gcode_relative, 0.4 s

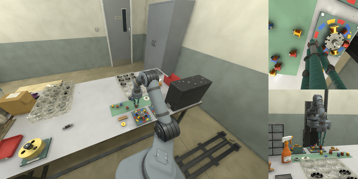R 585 -115 90, 0 0 -100, -50 -86 0, 22. Base. Camera 19 137 821, 71 -28 -64, -37 -93 0

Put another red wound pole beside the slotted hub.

G91 G1 X-22.3 Y-12.5 Z-2.3 A0.1 B-0.2 C-39.4 S0.0
